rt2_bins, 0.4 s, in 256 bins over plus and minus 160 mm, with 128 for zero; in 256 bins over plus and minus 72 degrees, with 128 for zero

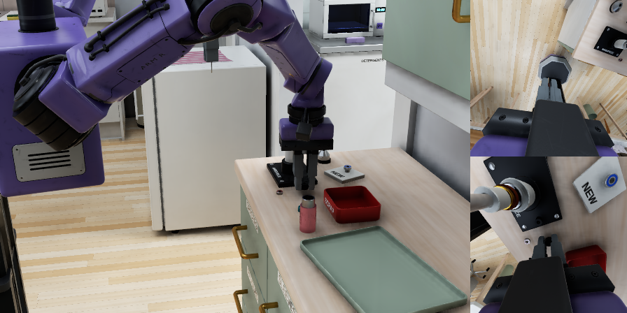R 499 -158 24, 0 0 -100, 96 -27 0, 13. L 403 157 216, 0 0 -100, 0 -100 0, 5. Base. Camera 90 -1077 467, 26 89 -36, 96 -29 -2

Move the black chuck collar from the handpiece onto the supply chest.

0 128 128 123 128 128 128 255 128 128 128 128 128 128 255 128 128 128
